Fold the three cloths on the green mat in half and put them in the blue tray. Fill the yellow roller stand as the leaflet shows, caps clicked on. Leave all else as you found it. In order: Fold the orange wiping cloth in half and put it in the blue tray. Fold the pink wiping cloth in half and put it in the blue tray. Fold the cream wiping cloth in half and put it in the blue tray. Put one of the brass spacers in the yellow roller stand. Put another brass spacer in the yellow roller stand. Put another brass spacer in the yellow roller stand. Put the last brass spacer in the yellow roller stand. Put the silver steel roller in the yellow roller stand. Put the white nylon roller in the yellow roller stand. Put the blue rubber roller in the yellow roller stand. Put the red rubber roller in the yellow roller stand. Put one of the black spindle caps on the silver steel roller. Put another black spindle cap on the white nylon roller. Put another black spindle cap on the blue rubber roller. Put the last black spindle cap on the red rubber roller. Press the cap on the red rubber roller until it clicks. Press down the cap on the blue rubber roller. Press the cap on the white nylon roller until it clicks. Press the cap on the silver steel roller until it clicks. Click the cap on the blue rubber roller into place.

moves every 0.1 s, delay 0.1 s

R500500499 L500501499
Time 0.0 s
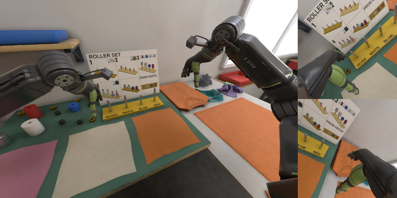C534 R550550365500600501480499598096t515488623i521606624m504606625r487607622l472604602e605546303 L445569337500600499521499402096t515512623i521394624m504394625r487393622l472396602e389546275 E488534

E510500
E534500
L500500499 E568500
E599500
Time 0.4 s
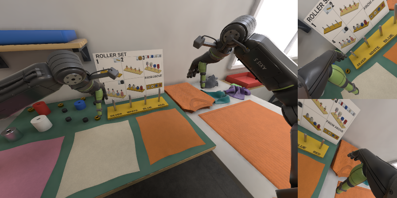C534 R567550358500600501492499600096t515488623i521606624m504606625r487607622l472604602e613546290 L459569342500600499509499400096t515512623i521394624m504394625r487393622l472396602e395546288 E495534

E620500
E625500
E613500
E585500
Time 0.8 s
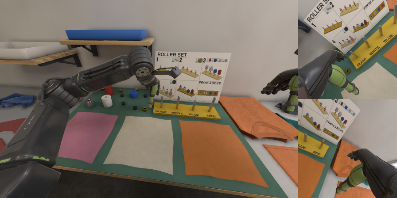C534 R623550308500600501542499591096t515488623i521606624m504606625r487607622l472604602e629546226 L521569348499600499459499409096t515512623i521394624m504394625r487393622l472396602e439546332 E524534

E550500
hold
hold
hold
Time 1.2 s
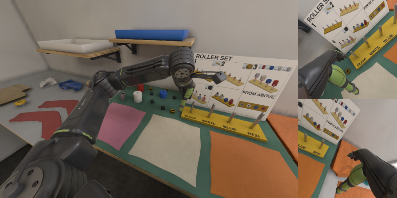C534 R634550286500600501557499582096t515488623i521606624m504606625r487607622l472604602e627546204 L541569343499600500444499417096t515512623i521394624m504394625r487393622l472396602e458546341 E534534

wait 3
E496501
E481507
E454518
E422530
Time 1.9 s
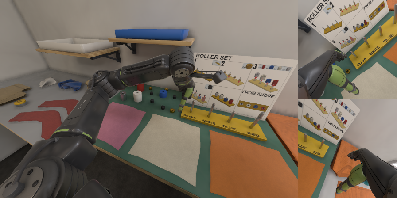C535 R632549292500600501554499584096t515488623i521606624m504606625r487607622l472604602e628546209 L537569344499600499447499415096t515512623i521394624m504394625r487393622l472396602e454546340 E532535

E392542
E368551
E354556
E350557
